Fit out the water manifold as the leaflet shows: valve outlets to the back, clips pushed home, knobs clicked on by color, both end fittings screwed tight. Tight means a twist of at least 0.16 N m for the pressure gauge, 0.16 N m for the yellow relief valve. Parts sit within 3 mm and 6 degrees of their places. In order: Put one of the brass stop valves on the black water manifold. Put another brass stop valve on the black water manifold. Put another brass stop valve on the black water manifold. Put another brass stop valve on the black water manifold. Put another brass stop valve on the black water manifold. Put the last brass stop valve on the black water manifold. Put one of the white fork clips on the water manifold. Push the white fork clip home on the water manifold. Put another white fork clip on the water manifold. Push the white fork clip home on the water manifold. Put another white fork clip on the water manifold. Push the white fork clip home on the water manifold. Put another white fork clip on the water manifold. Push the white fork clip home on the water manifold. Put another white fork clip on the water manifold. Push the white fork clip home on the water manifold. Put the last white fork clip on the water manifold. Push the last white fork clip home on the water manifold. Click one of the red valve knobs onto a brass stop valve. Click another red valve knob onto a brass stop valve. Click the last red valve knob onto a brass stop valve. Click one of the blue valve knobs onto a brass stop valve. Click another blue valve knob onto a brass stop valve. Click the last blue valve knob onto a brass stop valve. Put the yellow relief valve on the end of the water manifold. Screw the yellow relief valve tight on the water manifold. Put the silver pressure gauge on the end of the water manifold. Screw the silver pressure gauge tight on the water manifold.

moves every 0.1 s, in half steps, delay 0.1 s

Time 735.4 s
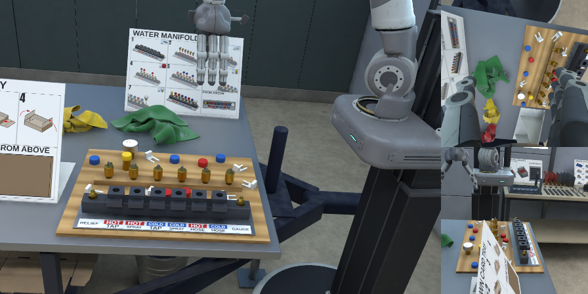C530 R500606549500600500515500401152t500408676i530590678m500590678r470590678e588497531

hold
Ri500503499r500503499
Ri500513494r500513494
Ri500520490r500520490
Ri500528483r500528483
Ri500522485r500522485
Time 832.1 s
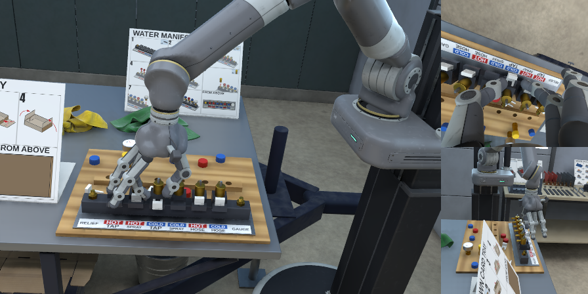C530 R476650455495600494406493466027t500473676i530603673m500524678r470600674e558524478

R469520455507510499500r500518488
R478534469504506499500i500509492r500513491
R490534487i500507494
R499520498r500504496
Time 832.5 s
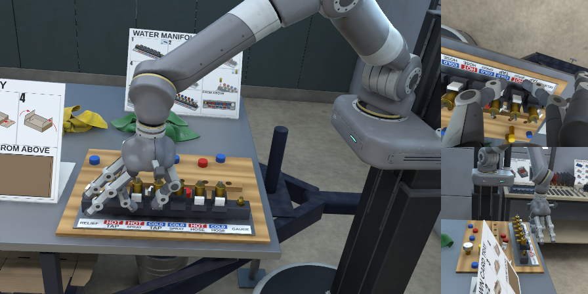C530 R471654447496600499405495471030t500473676i530620661m500525678r470622660e555532471

Ri500504497r500502498
R500500500
hold
hold
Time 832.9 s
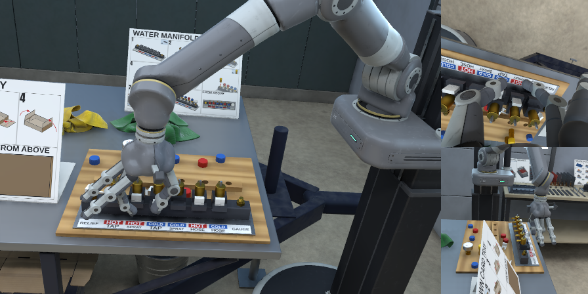C530 R471656447495600498405495470030t500473676i530625657m500525678r470624657e555534470

R501500504
R500500510
R500500513
R499500511
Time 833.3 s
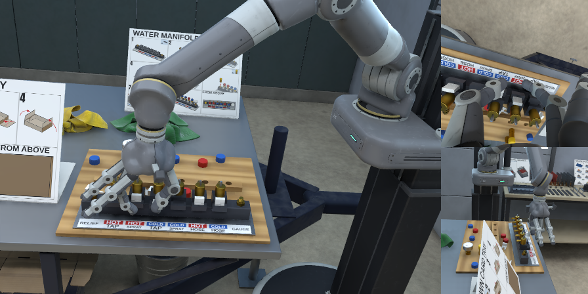C530 R471656448495600498405495470030t500473676i530625657m500525678r470625657e554533471

R499500511
R499500511
R499498511
R500500510
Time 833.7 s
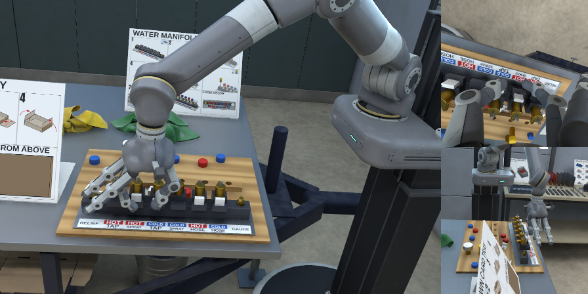C530 R470656451495600498405495470030t500473676i530625657m500525678r470625657e554533472

R502500512
R500500513
R498500514
R499500511
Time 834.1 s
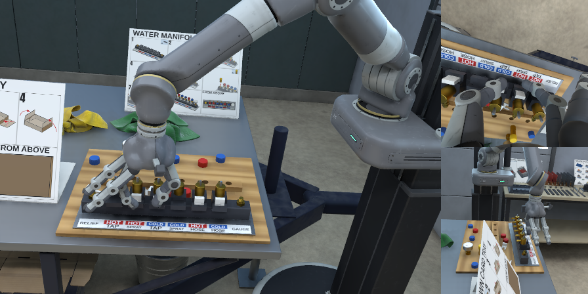C530 R470656453495600498405495470030t500473676i530625657m500525678r470625657e554532473

R499500508
R501500507
hold
R499498506
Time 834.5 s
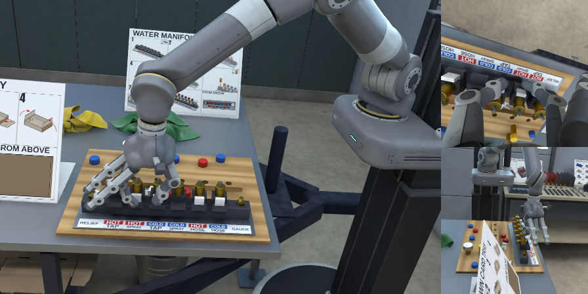C530 R470656455495600498405495470029t500473676i530625657m500525678r470625657e554532474

hold
Rt500498501
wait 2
R500498500
R501496494t500501500m500498500
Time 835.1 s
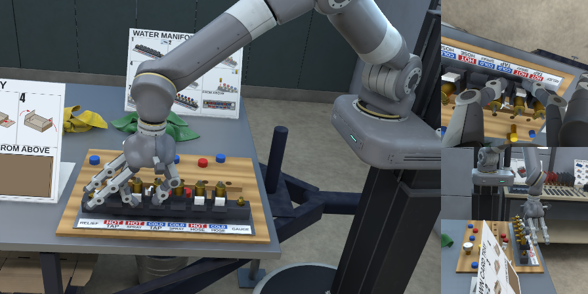C530 R470656455495600498405495471029t500473676i530625657m500525678r470625657e554532474

R499484493501502502500m500498499
R499470496t500505498i500498502m500493498r500497503
R493452503499516498500t500509497i500494505m500488496r500493506
R483436514496538498500t500503500i500500499m500498501r500501500
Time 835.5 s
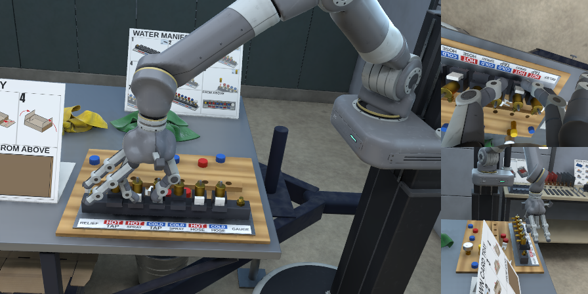C530 R470651454494600498404494473023t500475675i530624658m500521677r470624658e555530474

R469444522496564498500t500502500i500501499m500499500r500501499
R461464528494584499500t500497501i500504496m500504502r500504496
R455486531493596501500t500500501i500501499m500499500r500502499e489526480
R452498533494598502500t500504499i500495504m500494498r500496503
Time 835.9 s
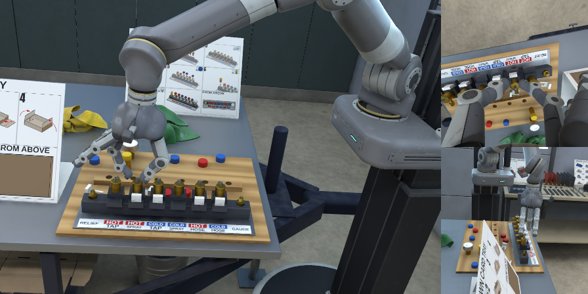C530 R463641459494600497404495527019t500477675i530624657m500519677r470623658e556529474

R455500533495598504500t500508498i500493506m500488496r500492506
R455500533494598505500t500499500i500502499m500503501r500501499
R455500533495598507500t500497501m500507503
R455502533496598508500
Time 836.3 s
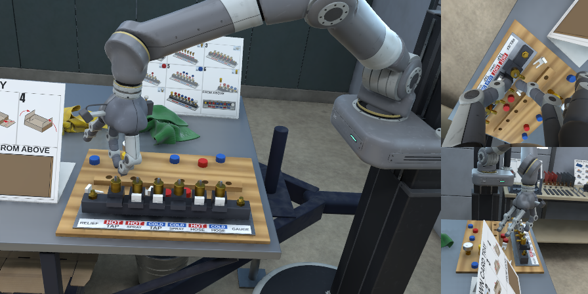C530 R452641466490600499449496586011t500481674i530622659m500514676r470621660e553537469

R454502532499598508500
R454502532499598508500r500501499
R454518532502598509500
R454540532502598509500
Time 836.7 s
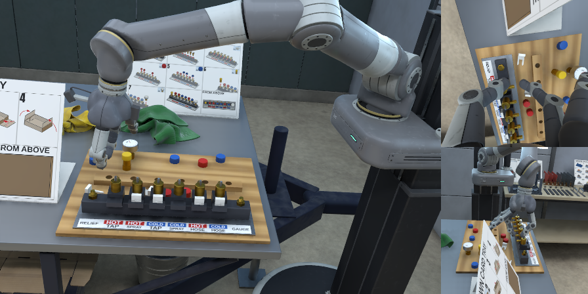C530 R442641474487599507523496597019t500478675i530624657m500520678r470624657e548548466

R454564529503594507500
R454578529503586507500
R463574524502570506500
R475554517502550503500
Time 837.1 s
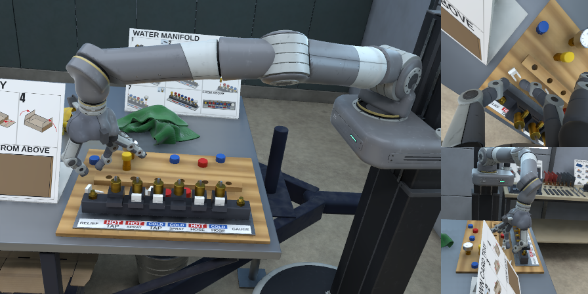C530 R433656480492598518580496560019t500478675i530624658m500520678r470624657e538570469

R487532510502528503500
R494512505500510503500
R498500501
hold
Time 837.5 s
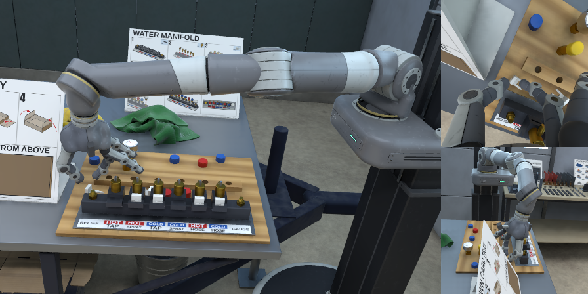C530 R430661482494598520590496543019t500478675i530624658m500520678r470624657e532581476

hold
R499512496500502500500
R501526494
R500536497500502500500
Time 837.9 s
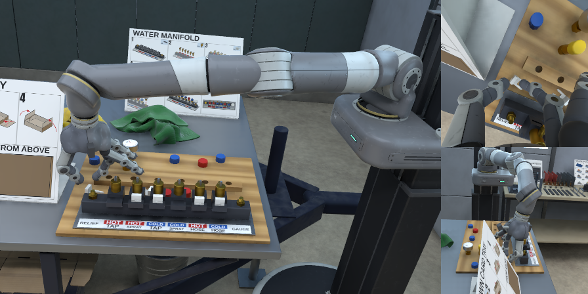C530 R430663481494598520590497543019t500478675i530624658m500520678r470624657e532582476

R499534498t500503500m500496500
R500520500t500504500m500495500
R501508502m500495500
Rt500504501m500495500
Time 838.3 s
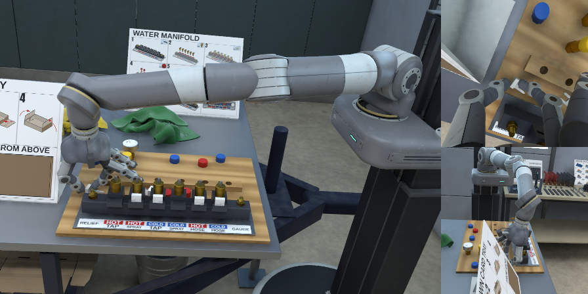C530 R430669481494598520591496542014t500480675i530624658m500517678r470624657e531586477

R500500500t500504501m500495500
Rt500504500m500495500
Rt500501500m500499500
R500502500t500503498i500499500m500494497r500499501
Rt500506497i500496503m500490495r500495504
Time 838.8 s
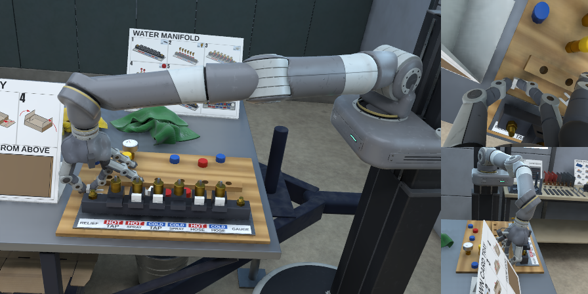C530 R430669481494598520591497542008t500483676i530624658m500514679r470624657e531585476

R500498500t500508496i500492506m500487494r500493506
R500484500i500493506m500489495r500492506
R504470502500498500500i500495504m500489496r500492506
R515456509500486500500t500506498i500497502r500492506e521458463
